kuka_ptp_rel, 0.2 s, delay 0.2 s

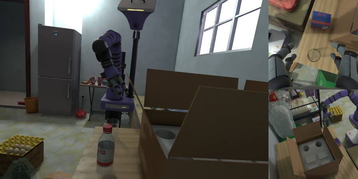R joints 4 30 -3 83 29 76 -38, 576 51 239, -6 45 -89, 94 33 11, 106, tips 18 -61 146, 18 61 147, -18 61 147, -18 -61 147. Torso joints 380. Camera 1328 58 386, -98 9 -16, 7 99 10

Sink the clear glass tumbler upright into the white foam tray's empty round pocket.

PTP_REL {A1 1.32, A2 2.64, A3 -0.21, A4 1.65, A5 4.55, A6 -3.58, A7 3.30}
GRIP(105.8)
